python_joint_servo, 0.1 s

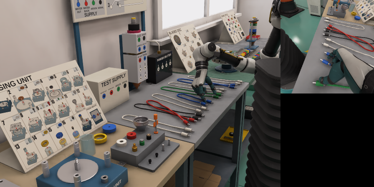R joints 3 22 118 58 -105 -15, 332 -204 27, -45 12 -89, 64 74 -22, 50, tips 15 2 124, 15 91 125, 6 43 75, -10 40 67, -22 39 60. Torso joints 335. Base. Camera 562 1171 548, 7 -94 -34, -100 -6 -4
arm.servo_j([0.057, 0.391, 2.055, 1.008, -1.826, -0.264])
arm.gripper.move(0.050)
arm.move_thumb(0.015, 0.002, 0.124)
arm.move_index(0.015, 0.091, 0.125)
arm.move_middle(0.006, 0.043, 0.075)
arm.move_ring(-0.010, 0.040, 0.067)
arm.move_little(-0.022, 0.039, 0.060)
torso.move(0.335)
base.move(0.000, 0.000, 0.000)

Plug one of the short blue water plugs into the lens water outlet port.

arm.servo_j([0.056, 0.387, 2.049, 1.002, -1.823, -0.271])
arm.move_thumb(0.015, 0.003, 0.124)
arm.move_little(-0.021, 0.039, 0.060)
